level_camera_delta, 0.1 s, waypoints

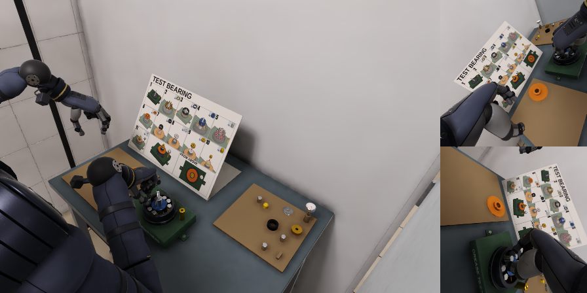R -169 651 575, 34 94 -3, 7 1 100, 3, tips 16 33 124, 16 58 126, 7 44 68, -10 41 61, -21 40 55. L -371 554 760, 0 100 0, -94 0 -34, 47, tips 15 -16 125, 24 -78 126, 7 -78 125, -10 -40 66, -21 -39 59. Base. Camera 1568, 4 62 79, 100 -6 0

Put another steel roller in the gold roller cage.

R500503499500500500497t500506498i501495498m500500501r500500500l501500501 L500500500500501500501t500500500i500501500m499501500r500499499l501500499 B500500500
